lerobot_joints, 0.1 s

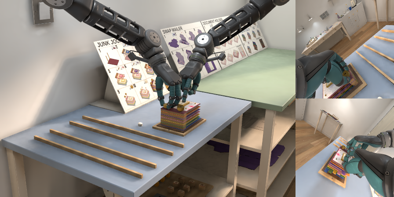R joints 16 59 -78 111 88 -34 -81, 182 -133 78, -5 15 -99, -26 95 16, 0, tips 33 78 95, 29 110 121, 5 40 64, -10 38 59. L joints 62 12 -123 99 95 -54 -91, 157 1 90, 0 1 -100, 99 15 0, 18, tips 15 -29 125, 24 -62 126, 6 -63 126, -10 -43 56. Torso joints 648. Base. Camera -704 787 496, 74 -60 -32, -63 -78 0
{"right_j1.pos": 16.1, "right_j2.pos": 59.2, "right_j3.pos": -78.0, "right_j4.pos": 111.2, "right_j5.pos": 88.1, "right_j6.pos": -33.6, "right_j7.pos": -81.3, "right_grip.pos": 0, "right_thumb_x.pos": 32.6, "right_thumb_y.pos": 77.9, "right_thumb_z.pos": 94.8, "right_index_x.pos": 28.6, "right_index_y.pos": 109.8, "right_index_z.pos": 121.4, "right_middle_x.pos": 5.4, "right_middle_y.pos": 40.0, "right_middle_z.pos": 64.3, "right_ring_x.pos": -10.1, "right_ring_y.pos": 38.0, "right_ring_z.pos": 58.8, "left_j1.pos": 61.6, "left_j2.pos": 12.5, "left_j3.pos": -122.8, "left_j4.pos": 98.5, "left_j5.pos": 95.0, "left_j6.pos": -53.8, "left_j7.pos": -90.8, "left_grip.pos": 19, "left_thumb_x.pos": 15.2, "left_thumb_y.pos": -29.1, "left_thumb_z.pos": 124.6, "left_index_x.pos": 24.1, "left_index_y.pos": -61.6, "left_index_z.pos": 125.7, "left_middle_x.pos": 5.8, "left_middle_y.pos": -62.9, "left_middle_z.pos": 125.8, "left_ring_x.pos": -9.8, "left_ring_y.pos": -42.9, "left_ring_z.pos": 55.8, "t1.pos": 648.2, "forward.pos": 0.0, "left.pos": 0.0, "turn_left.pos": 0.0}

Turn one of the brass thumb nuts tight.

{"right_j1.pos": 16.3, "right_j2.pos": 59.1, "right_j3.pos": -78.4, "right_j4.pos": 111.1, "right_j5.pos": 85.8, "right_j6.pos": -33.4, "right_j7.pos": -79.5, "right_grip.pos": 0, "right_thumb_x.pos": 32.9, "right_thumb_y.pos": 78.0, "right_thumb_z.pos": 95.1, "right_index_x.pos": 27.8, "right_index_y.pos": 102.3, "right_index_z.pos": 123.9, "right_middle_x.pos": 5.4, "right_middle_y.pos": 40.1, "right_middle_z.pos": 64.3, "right_ring_x.pos": -10.0, "right_ring_y.pos": 37.3, "right_ring_z.pos": 59.2, "left_j1.pos": 60.4, "left_j2.pos": 18.8, "left_j3.pos": -122.0, "left_j4.pos": 102.7, "left_j5.pos": 90.0, "left_j6.pos": -44.6, "left_j7.pos": -76.7, "left_grip.pos": 27, "left_thumb_x.pos": 15.2, "left_thumb_y.pos": -24.7, "left_thumb_z.pos": 124.5, "left_index_x.pos": 24.0, "left_index_y.pos": -67.8, "left_index_z.pos": 125.6, "left_middle_x.pos": 5.8, "left_middle_y.pos": -68.0, "left_middle_z.pos": 125.7, "left_ring_x.pos": -9.8, "left_ring_y.pos": -42.6, "left_ring_z.pos": 56.1, "t1.pos": 648.0, "forward.pos": 0.0, "left.pos": -0.2, "turn_left.pos": 0.0}
